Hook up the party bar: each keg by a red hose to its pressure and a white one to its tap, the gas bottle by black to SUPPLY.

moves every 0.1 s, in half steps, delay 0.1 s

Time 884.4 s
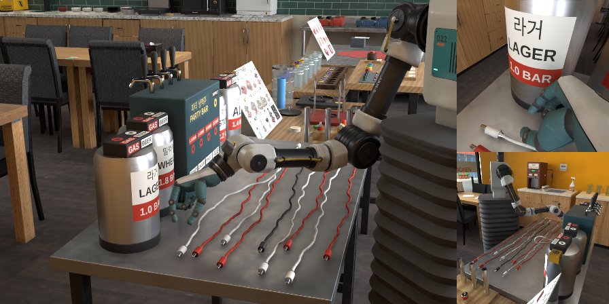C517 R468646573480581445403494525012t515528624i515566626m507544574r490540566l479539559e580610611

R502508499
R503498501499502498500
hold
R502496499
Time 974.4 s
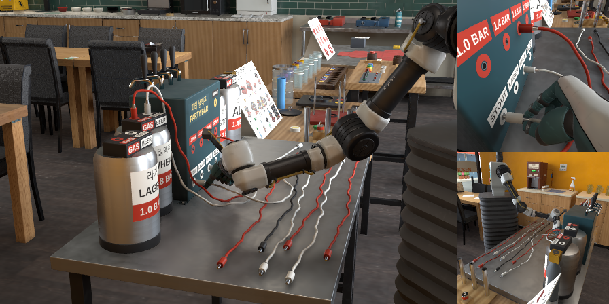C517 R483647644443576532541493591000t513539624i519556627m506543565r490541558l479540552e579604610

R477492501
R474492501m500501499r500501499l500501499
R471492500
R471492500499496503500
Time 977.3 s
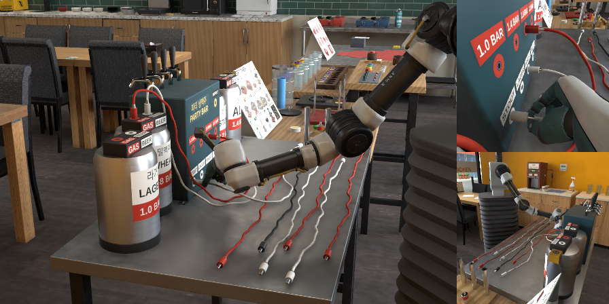C517 R480646643446577533543492590000t509543623i515561628m506545563r490542556l478542551e573600606

R486494500
R493496500
R499496498r499501500
R499496498t505508497i502482493m500500502r500500502l501499501
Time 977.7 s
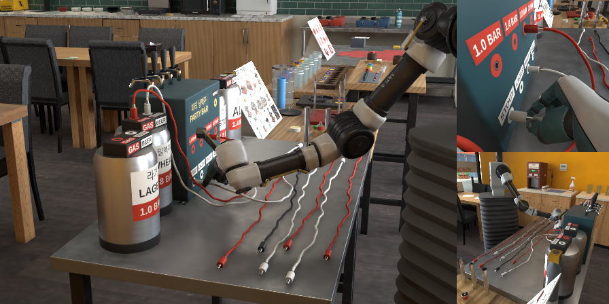C517 R480646643444576532541493591000t511543623i517560627m506545563r490542556l478542551e576602608

Rt504497500i500495497m500498507r500499503l501499503
Rt503489501i498504498m500499507r500498507l501498507
Rt503488501i499505499r500499505
Rt502489501i499505499m500500502l500499504
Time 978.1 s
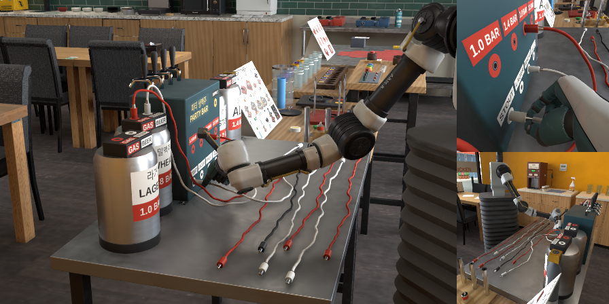C517 R480647643443576531541493591002t514536624i515561626m506544569r490541561l479540556e576603608

Rt501496500m500500502r500500502l500499502
R502496499i500502499m500500502r500500502
R503492498t500499500i500502500m500500502r500500502
R511476495i500501500m500500502r500500502
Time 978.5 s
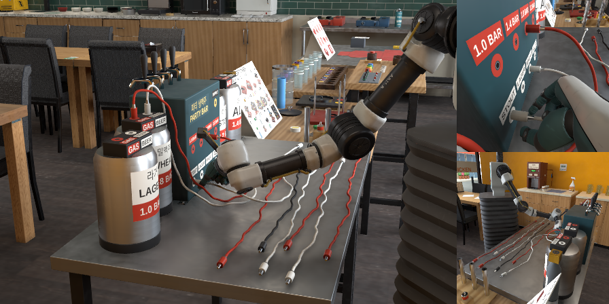C517 R480646643443576531540493591011t515529624i515565625m507544572r490541564l478539559e576603608

R520460494502498499500r500499501
R524446493505490489500i500499500m500500502r500499501
R525438498512480478500
R522436512518472469500
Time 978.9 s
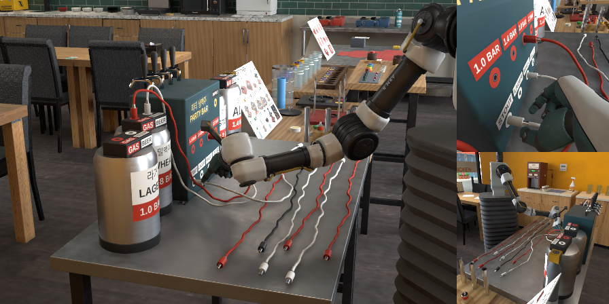C517 R484638642445578530535489593012t515528624i515566625m507544574r490540566l478539559e581604614

R518440524523468466500
R515442533524468464500
R516442535526470463500
R516440535526468461500
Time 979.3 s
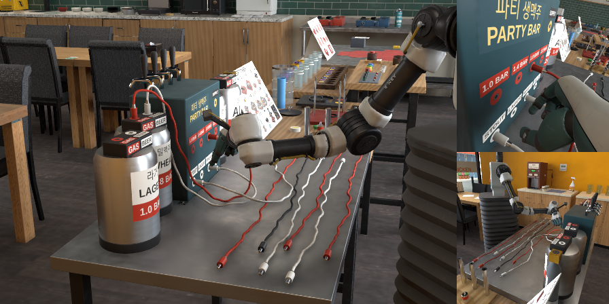C517 R488626648459585533507467594012t515528624i515565625m507544574r490540566l479539559e585602625

R517442532526470463500
R517444532525472466500
R515452529524476467500
R511464519519482475500
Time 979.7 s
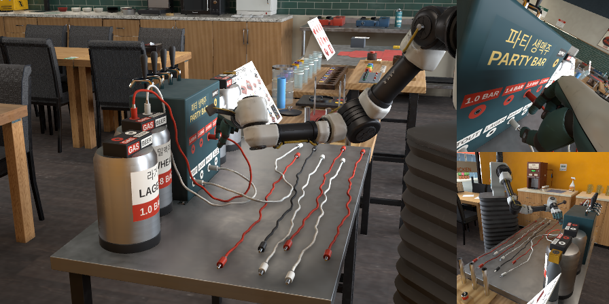C517 R492614655475587542477452585012t515528624i515565625m507544574r490540566l479539559e587596637

R508476512513488484500
R503486505
hold
R502496499
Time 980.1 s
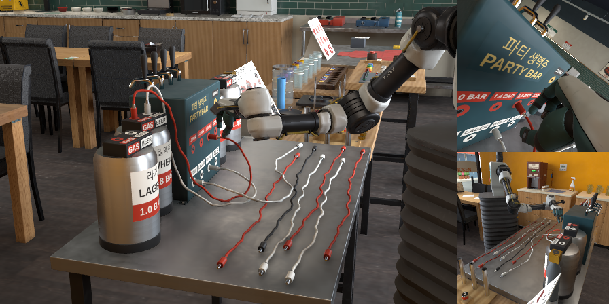C517 R493610658480586547466449579012t515528624i515565625m507544574r490540566l479539559e587594640

R502496499500500500500
hold
B499495494
B498488483
R501500502 B496479470
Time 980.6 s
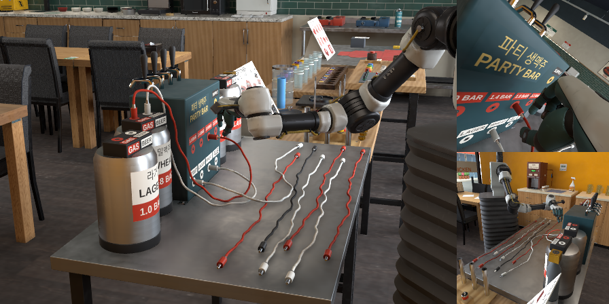C517 R495610663481586548467449579012t515528624i515565625m507544574r490540566l479539559e588594643

B494471459
B493465452
B492461446
B491460443
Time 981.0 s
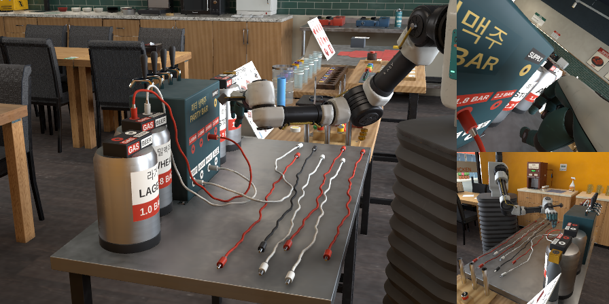C517 R507611698488586549479449583012t515528624i515565625m507544574r490540566l479539559e598594665

B491460442
B491462445
B493466452
B494472461
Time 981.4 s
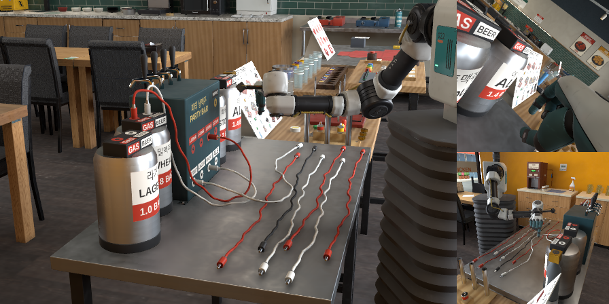C517 R529611735496586551493449586012t515528624i515565625m507544574r490540566l479539559e613594687

B496479471
B498488482
hold
hold
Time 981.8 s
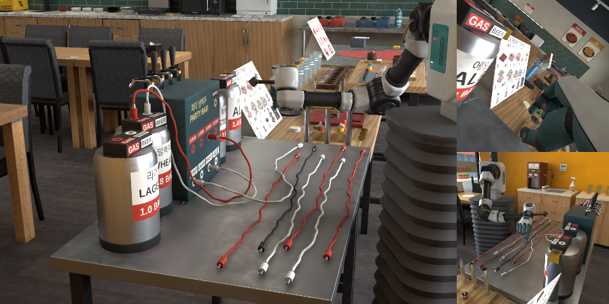C517 R539611748499586551498449586012t515528624i515565625m507544574r490540566l479539559e619595695

hold
hold
hold
hold
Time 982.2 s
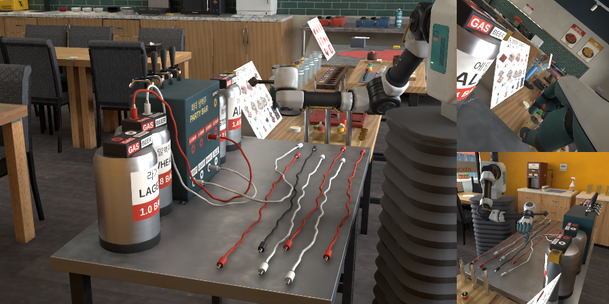C517 R538610747499586551498449586012t515528624i515565625m507544574r490540566l479539559e619594695

hold
hold
R507506503502496492500
R515518512499490481500
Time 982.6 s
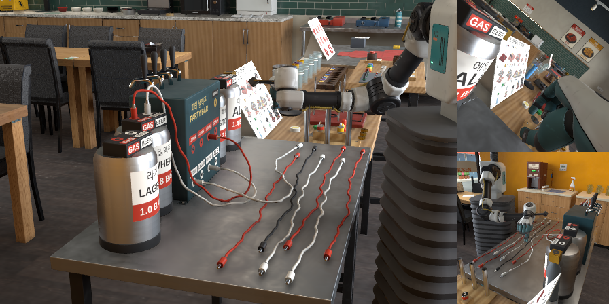C517 R539611747501586551496449586012t515528624i515565625m507544574r490540566l479539559e620594695

R527534523499484469500
R536544529499478460500
R540550531499474452500
R543552531496472452500
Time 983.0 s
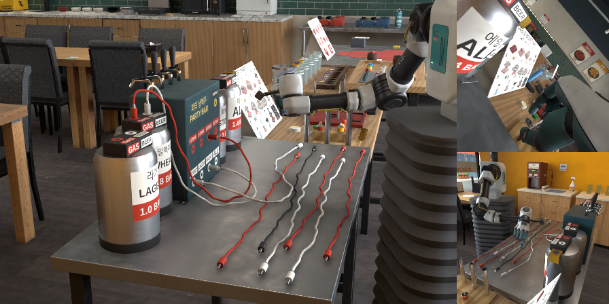C517 R546621753518584552469455584012t515528624i515565625m507544574r490540566l479539559e626591699

R545552530496472452500
R545552530495470453500
R545552528493470454500
R545552528494470456500
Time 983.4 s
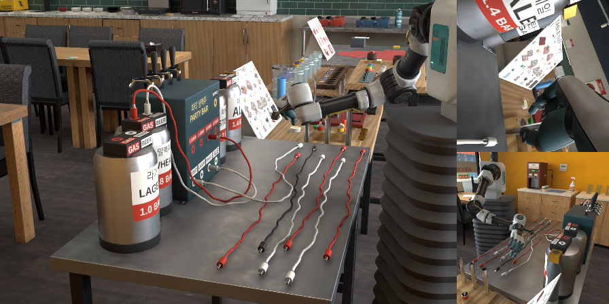C517 R557633761535576555439475575012t515528624i515565625m507544574r490540566l479539559e634586704

R538550520492468460500
R529542514489470466500
R519530507492476477500
R507520500494484487500
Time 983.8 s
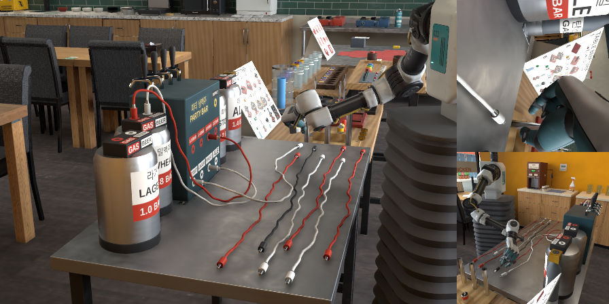C517 R563642764541570558420497560012t515528624i515565625m507544574r490540566l479539559e638583706

R501508497498492494500
R501500497499496498500
hold
hold
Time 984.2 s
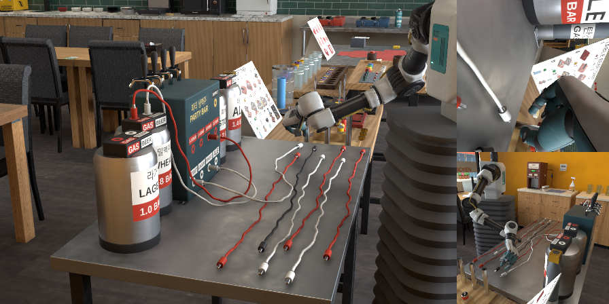C517 R564644764541569559418500557012t515528624i515565625m507544574r490540566l479539559e639583707

R499518503
R499538506500498500500
R498546504
R498538501
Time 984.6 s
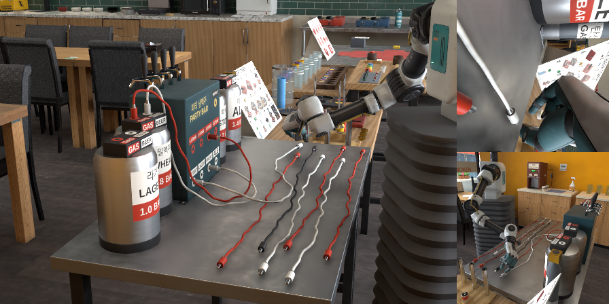C517 R563651766540570559417500556012t515528624i515565625m507544574r490540566l479539559e637589702

R500528500
R501518497
R501508497
hold
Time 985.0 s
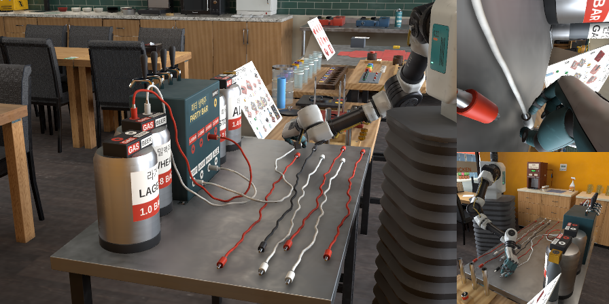C517 R563656766540570559417500556012t515528624i515565625m507544574r490540566l479539559e635593698

hold
Rt500505500i500496500
hold
Rt500505500i500496500
Rt501505500i501496500
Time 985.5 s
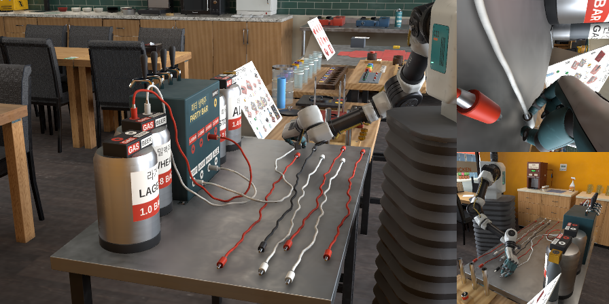C517 R563656766540570560417500556007t514532624i515563625m507544574r490540566l479539559e635593698

Rt501505500i501495500
Rt500501500i500498500
Rt501506498i501493498m500500499r500500499
Rt501512495i502487495m500500497r500500497l501501498
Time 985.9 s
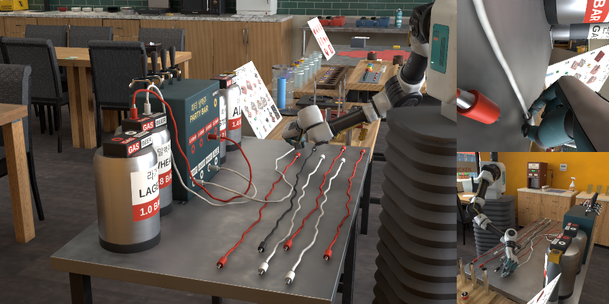C517 R563656766540570560417500556004t515533625i515562626m507544574r490540566l479539559e635593698

R500496500t502515495i503485495
R500490500t502516494i503485494m500500497r500500497l501501497
R501480497t501513496i502487496m500500497r500500497
R501470497t501508498i501492498m500500497r500500497l500500498
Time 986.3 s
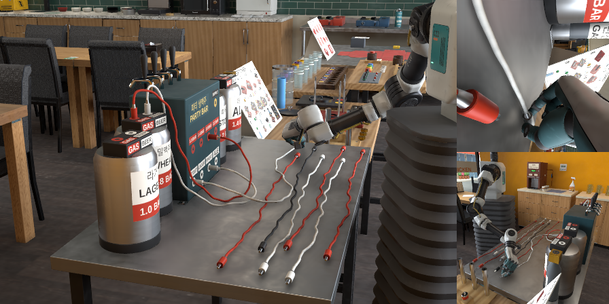C517 R564655766540570559417500556002t515535624i516560625m507544571r490540563l479540556e636591699

R499464498t500506498i500494498m500500497r500500497l500500498
R499474498t501506498m500500497r500500497l500500498
Rm500500497l500501498
Rm500500497r500501498l500501498
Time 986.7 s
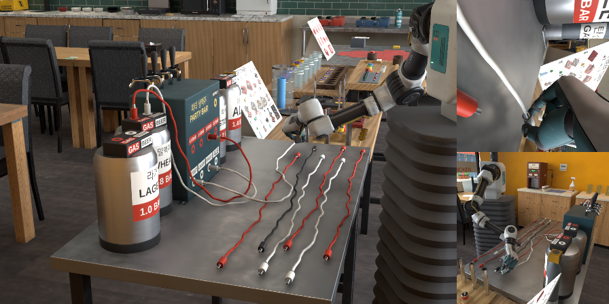C517 R563650766540570560417500556003t515534624i516561625m507544567r490540559l479540554e637588702

hold
R499492498
R496476498502502503500t500508498i501493498m500501498r499501499l500501499
R493458497507508510500
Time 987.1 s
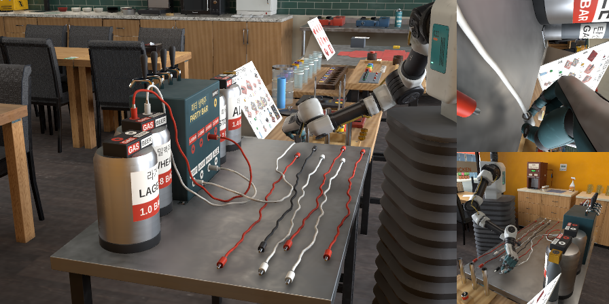C517 R563649766540570560417500556004t515534624i516561625m507544565r490541558l479541552e638587703

R479438495513516523500t501508498
R466422492516520535500r500501499
R455414487517522544500
R450416483515520548500
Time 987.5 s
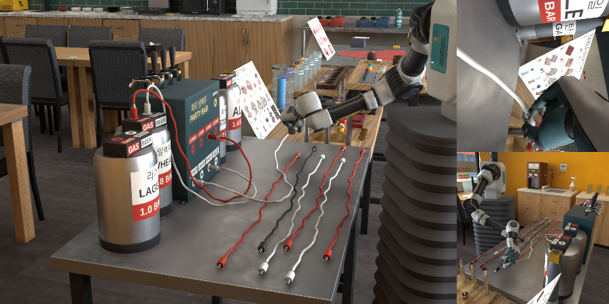C517 R558635765533571562427478564004t515534624i516561625m507545563r490542557l478542551e636584706

R446422481510518551500t501510497i501491497r500501499
R441422480507514553500t502512496i502489496
R437422478502512554500t502514496i502487496
R436424476497510553500t502516495i502485495
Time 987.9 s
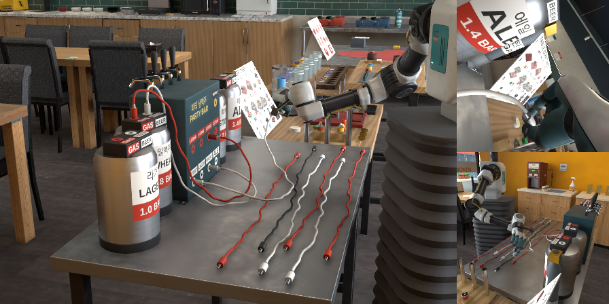C517 R545619761512576564449450570003t515534624i516560625m507545563r490543556l478542551e631585705

R434424474492506553500t503518494i503484494
R431424472488504554500i503483493
R428422471482500553500t502512496i502488496m500500499
R424422469479496551500t502508498i501494498l500500499
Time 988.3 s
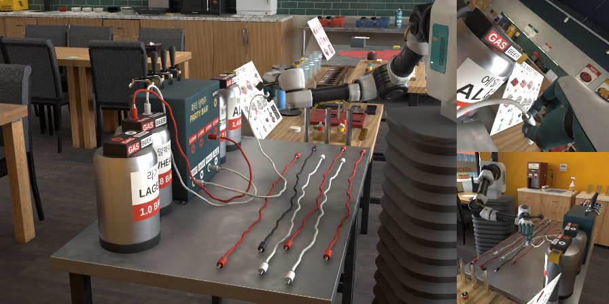C517 R529604756484580558475440576003t514534624i516560625m507545563r490543556l478542551e623585704

R422422470472494548500
R422426473466490542500
R419430480462484537500
R418436485462480533500t502510497i500492498
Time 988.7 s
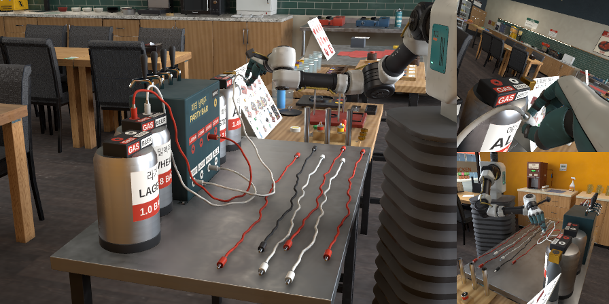C517 R511588749453580537489453587004t514534624i516560625m507545562r490543556l478542550e613582704

R421446493459476528500t503512496i501490497
R425456500457472522500t503514495i502488496
R431470505459470518500t503515495i502486495
R439482510461466517500t503517494i502484494
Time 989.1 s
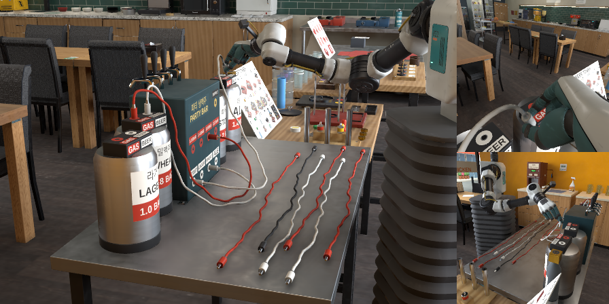C517 R493578747435576502478479595003t514534624i516560625m507545562r490543556l478542550e602576704

R449494510466464513500t504518493i503483493
R462502511473466513500
R475506505481474511500i503483494
R488506503491482508500
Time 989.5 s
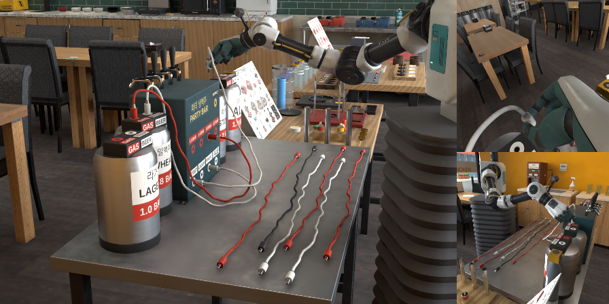C517 R482577748431565468456498590003t514534624i516560625m507545562r490543556l478542550e594570704

R497502499496490505500
Rt504515495i502486495
R503496498t504513496i502487496
Rt503507498i500493498
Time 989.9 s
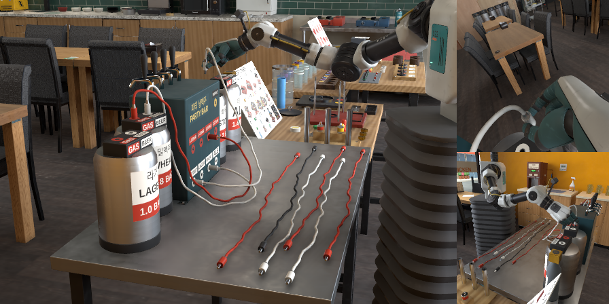C517 R480578748432562462451500587003t514535624i516560625m507545562r490543556l478542550e593569704

hold
hold
Ri501493498
hold
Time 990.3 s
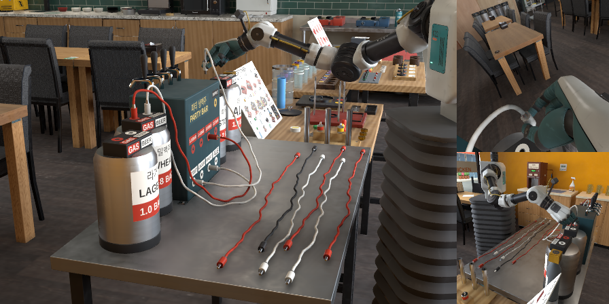C517 R480578748432562462451500587004t515534624i516560625m507545562r490543556l478542550e593569703

hold
R503498483497500499500
R505502468493500500500
R505506461489500502500
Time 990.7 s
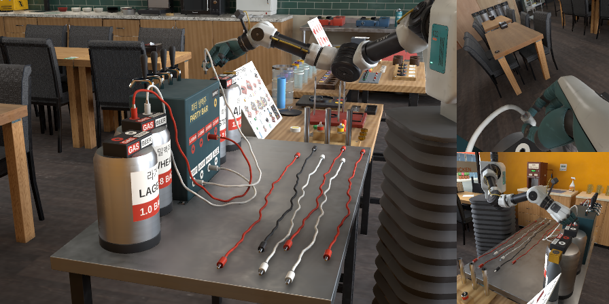C517 R480578746432562461451501587004t515534624i516560625m507545562r490543556l478542550e595571704

R506510462487500502500
R504512471488500501500
R504514481493500500500
R502512489496500501500
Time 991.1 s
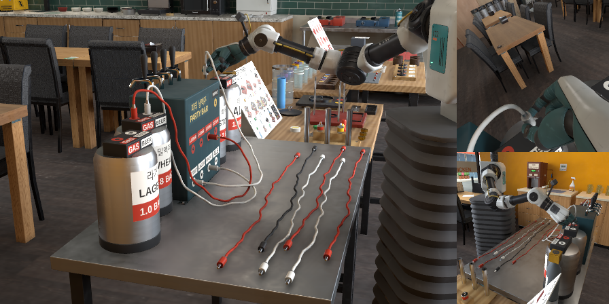C517 R481581740431558456451508587004t515534624i516560625m507545562r490543556l478542550e598573704

R504510495498500501500
R503508498
R503506498
R502504496
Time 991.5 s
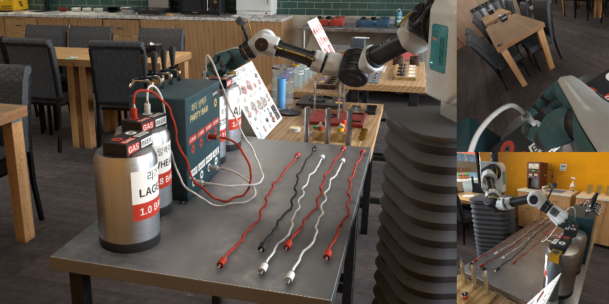C517 R481584739431557456451508587004t515534624i516560625m507545562r490543556l478542550e598574704

R502502496
R503500498
hold
hold
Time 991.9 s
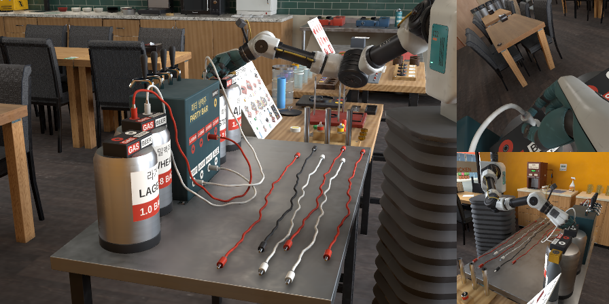C517 R481585739431557456451508587004t515534624i516560625m507545562r490543556l478542550e598574704

hold
hold
Rt502510497i501491497
Rt502512497i502489496
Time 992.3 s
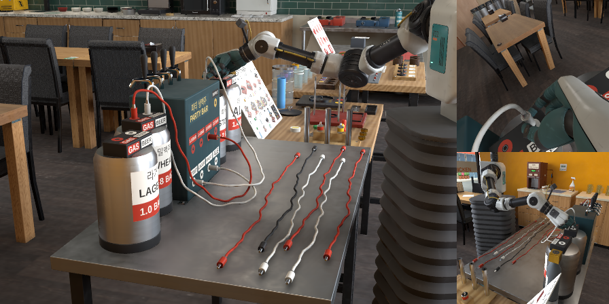C517 R481585739431557456451508587004t515534624i516560625m507545562r490543556l478542550e598574704

Rt502514496i502487496
Rt503517494i503485494
Rt503515495i502487495
Rt503513496
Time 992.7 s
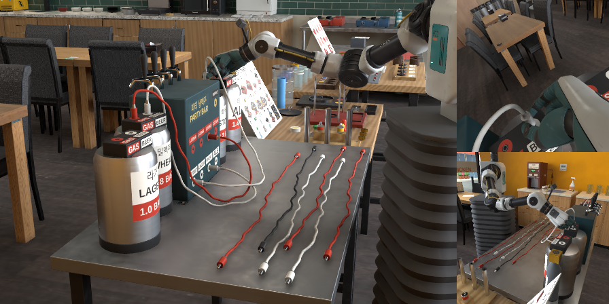C517 R481586739431557456451508587003t515535624i516560625m507545562r490543556l478542550e598574704

R502498496t501507498i500493498
hold
R502500496t502508498
Rt502511497i502490497
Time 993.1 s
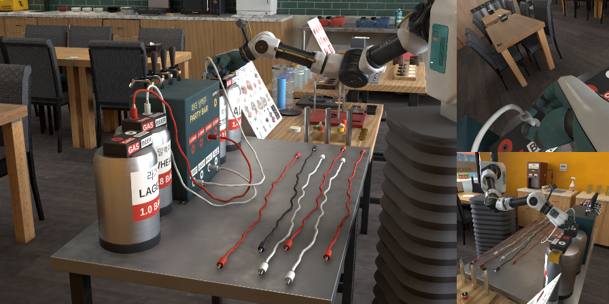C517 R481586739431557456451508587004t515534624i516560625m507545562r490543556l478542550e598574703

R502504496503500501500t502513496i502488496
R503506498t502514495i502486495
R503508498503500501500t502516494i502485494
R502510499t502518494i503483494
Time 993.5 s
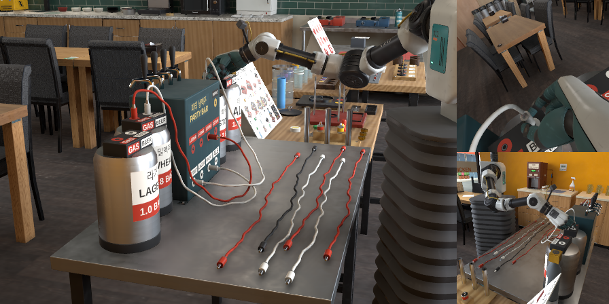C517 R481586739430557456451507587003t516534624i516560625m507545562r490543556l478542550e599575704

R501512497503500501500t501518494
R501512494
R502508496
R501506497
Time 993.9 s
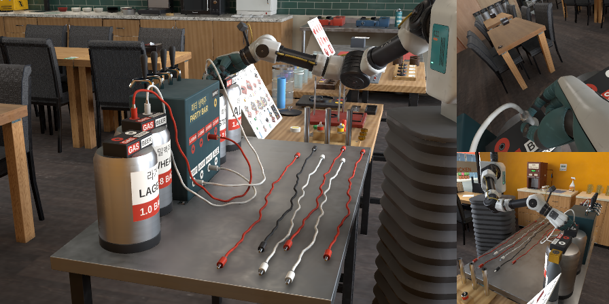C517 R481587739430557457451504587003t517534624i517560625m507545562r490543556l478542550e600576703

R499498498496500498500
R499492498495500496500
hold
Rt501516494i501485494
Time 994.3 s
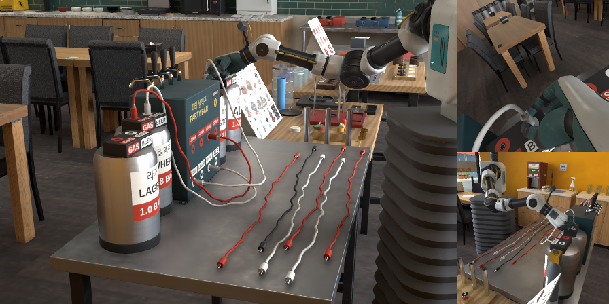C517 R481587739431557456451507587003t516534624i517559625m507545562r490543556l478542550e599575703

Rt501514496i500488496
Rt501513496i501489496
R502496496t501508498i501494498
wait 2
R503498498t501505499i501496499
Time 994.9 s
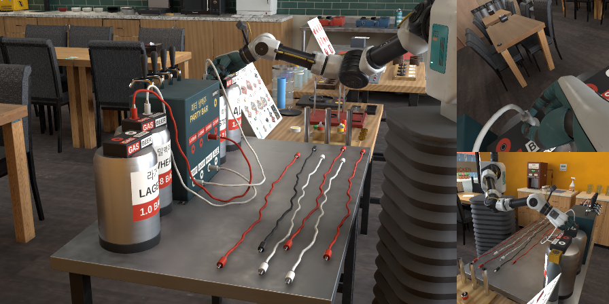C517 R481587739431557456451507587004t515534624i516560625m507545562r490543556l478542550e599575703

R502496499502500499500t500501500i500499500
R501484497508500494500t500498500i500502500
R498470497518500490500t500498500i500503500
R497462495521500488500
R497464492519500489500i499500500
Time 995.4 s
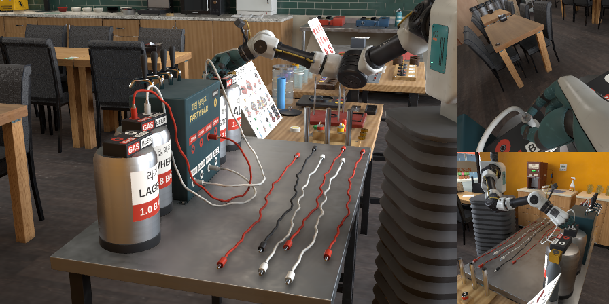C517 R480584739434564461451502587008t515531625i516563625m507545562r490543556l478542550e595574702

R499478496512500492500
Rt500499500m500499504r500499502l500499501
R503496498i500501500r500498506l501498505
Rm499499508r500499505l501498504
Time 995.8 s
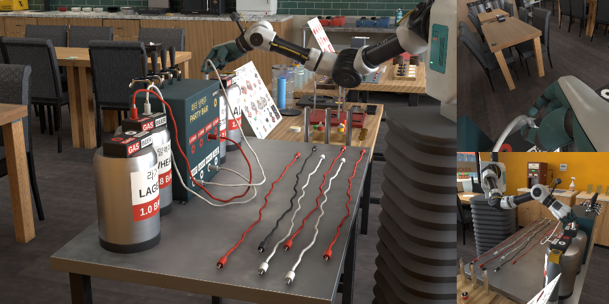C517 R480581739437570466451499587008t515531625i515563625m507544564r490542557l478541551e593574701

Rm499500505r500499503l501499506
R504496495r500500502
R506498494t500506500i500496500m500500505r500499505l500499504
hold
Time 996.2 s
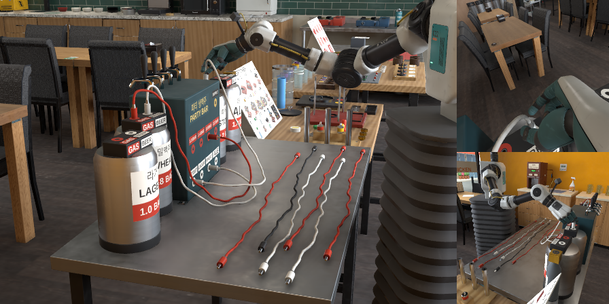C517 R480581739437570466451499587009t515530625i515564625m506544570r490541562l479539557e594574701

Rt500506500i500495500
Rt500506499i501495500
Rt500502499i501495500
Rt500500499i501495500
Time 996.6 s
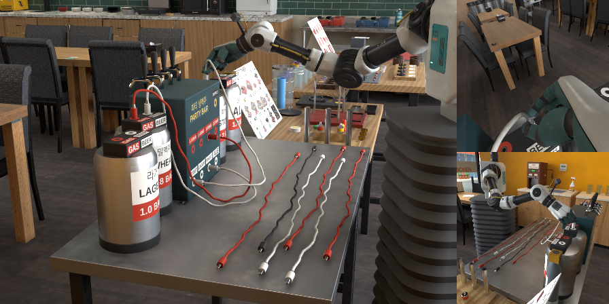C517 R480581739437570466451499587000t515537625i516558626m506544574r490540566l478539559e594574701

Rt500501500i500497500
Rt501507498i501494498m500500499
Rt501512497i501491496m500500497r500500497l501501497
Rt501511497i501493497
